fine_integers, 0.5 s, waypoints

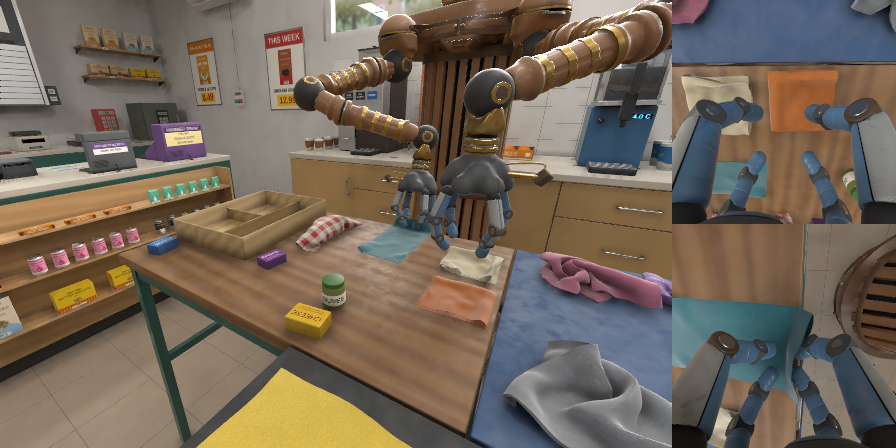R 446 3 23, 24 0 -97, -69 71 -17, 31, tips 0 -27 176, 25 0 176, 0 23 176, -24 0 176. L 740 228 128, 0 0 -100, 71 71 0, 80, tips 0 49 179, 49 0 179, 0 -50 179, -49 0 179. Base. Camera 1377 333 391, -77 -53 -36, -56 83 -2
44584,310,2298,-11175,26859,-1318,3099,0,-2717,17629,2494,5,17561,-2,2341,17564,-2415,39,17552,74036,22847,12825,-12029,-29013,52,7971,0,4930,17905,4916,6,17914,-37,-5001,17932,-4916,-22,17913,0,0,0

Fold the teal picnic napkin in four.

44484,277,2339,-11177,26860,-1321,2438,0,-2511,17647,2207,5,17587,10,2159,17586,-2158,39,17575,74033,22847,12830,-12029,-29010,34,7989,0,4940,17903,4846,6,17902,-37,-5015,17926,-4847,-22,17901,-2,5,0
